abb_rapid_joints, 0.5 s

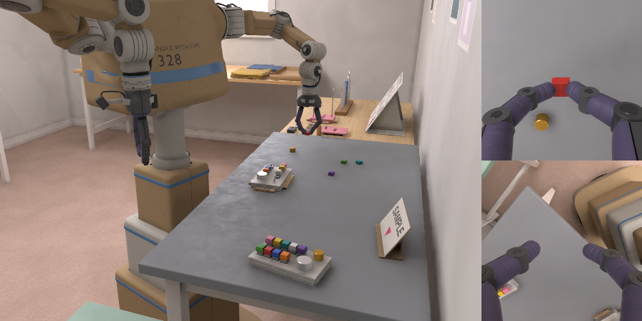R joints 125 52 -121 135 -74 12 17, 283 -318 1062, 0 0 -100, -88 47 0, 42, tips 0 -30 146, 0 29 146. L joints 95 98 -121 109 -64 -10 -63, 186 547 904, 1 0 -100, 96 29 1, 9, tips 0 12 145, 0 -13 146. Torso joints 599. Base. Camera 1040 -879 1378, -61 72 -34, 77 64 -1
T_ROB_R: MoveAbsJ [124.7,52.2,-120.7,135.3,-73.8,12.5,17.3], vmax, fine, tool0;
T_ROB_R: g_MoveTo 41.7;
T_ROB_R: Set_thumb [0.0,-29.6,146.2];
T_ROB_R: Set_index [0.0,28.7,146.5];
T_ROB_L: MoveAbsJ [94.8,97.8,-121.4,109.4,-64.2,-9.6,-63.4], vmax, fine, tool0;
T_ROB_L: g_MoveTo 8.9;
T_ROB_L: Set_thumb [0.0,12.1,145.1];
T_ROB_L: Set_index [0.0,-13.4,145.9];
Set_torso [599.2];
Set_base [0.0,0.0,0.0];

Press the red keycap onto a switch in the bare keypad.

T_ROB_R: MoveAbsJ [124.7,52.2,-120.7,135.4,-73.8,12.4,17.3], vmax, fine, tool0;
T_ROB_R: g_MoveTo 41.6;
T_ROB_R: Set_thumb [0.0,-29.2,145.8];
T_ROB_R: Set_index [0.0,28.6,146.8];
T_ROB_L: MoveAbsJ [91.5,80.5,-118.0,130.3,-68.8,-16.6,-25.3], vmax, fine, tool0;
T_ROB_L: g_MoveTo 0.0;
T_ROB_L: Set_thumb [0.0,-14.1,129.2];
T_ROB_L: Set_index [0.0,26.6,119.9];
